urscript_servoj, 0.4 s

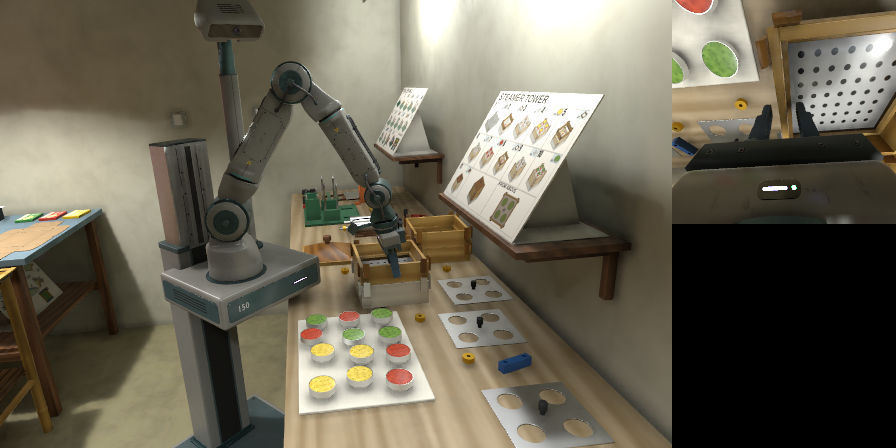R joints -46 25 -5 126 10 19 -14, 383 292 108, 12 12 -99, -73 68 0, 34. Torso joints 519. Base. Camera 1078 -683 615, -65 70 -29, 74 67 -6
servoj([-0.8086, 0.4429, -0.0943, 2.2003, 0.1692, 0.3317, -0.2454])
rq_move(177)
set_torso([0.519])
set_base([0.000, 0.000, 0.0000])

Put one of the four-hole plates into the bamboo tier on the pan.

servoj([-0.8278, 0.3876, -0.1135, 2.1898, 0.1509, 0.3986, -0.2246])
set_base([0.000, 0.000, 0.0001])
